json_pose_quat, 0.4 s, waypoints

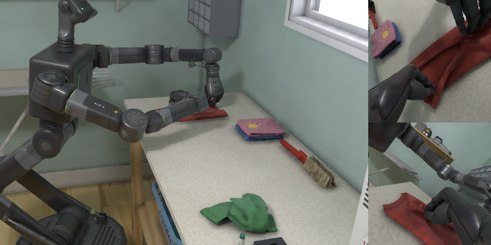R 448 131 907, -33 47 -82, -46 68 57, 0, tips 14 38 125, 20 51 126, 4 50 126, -13 47 122, -28 49 109. L 593 283 890, -20 40 -89, -41 79 45, 0, tips 13 -42 125, 20 -49 125, 4 -52 126, -13 -47 122, -28 -49 109. Base. Camera 677 -1661 1638, -9 91 -40, 99 11 3
{"right": {"position": [0.448, 0.131, 0.907], "rotation": [0.090, 0.281, -0.911, -0.287], "gripper": 0.000, "thumb": [0.014, 0.038, 0.125], "index": [0.020, 0.051, 0.126], "middle": [0.004, 0.050, 0.126], "ring": [-0.013, 0.047, 0.122], "little": [-0.028, 0.049, 0.109]}, "left": {"position": [0.593, 0.283, 0.890], "rotation": [0.054, 0.232, -0.945, -0.224], "gripper": 0.000, "thumb": [0.013, -0.042, 0.125], "index": [0.020, -0.049, 0.125], "middle": [0.004, -0.052, 0.126], "ring": [-0.013, -0.047, 0.122], "little": [-0.028, -0.049, 0.109]}, "base": [0.000, 0.000, 0.000]}

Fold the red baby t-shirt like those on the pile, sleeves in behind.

{"right": {"position": [0.449, 0.130, 0.896], "rotation": [0.101, 0.296, -0.899, -0.307], "thumb": [0.017, 0.059, 0.118], "index": [0.020, 0.039, 0.121], "middle": [0.004, 0.045, 0.123]}, "left": {"position": [0.593, 0.282, 0.887], "rotation": [0.058, 0.231, -0.942, -0.236], "thumb": [0.016, -0.062, 0.118], "index": [0.020, -0.040, 0.122], "middle": [0.005, -0.046, 0.123], "ring": [-0.013, -0.047, 0.121]}}
